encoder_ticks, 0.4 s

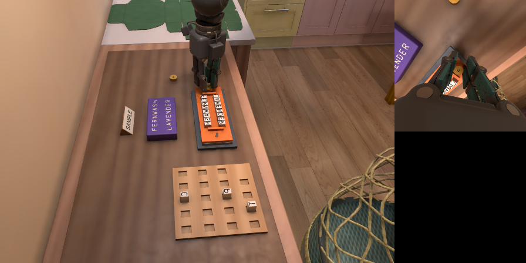R joints 113 35 60 107 -77 -69 -66, 718 -102 59, 1 0 -100, -76 -65 -1, 22. Torso joints 527. Camera 630 606 555, 11 -71 -70, -99 -16 1
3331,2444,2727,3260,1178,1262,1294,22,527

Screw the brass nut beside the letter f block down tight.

3349,2440,2705,3266,1190,1277,1464,0,527
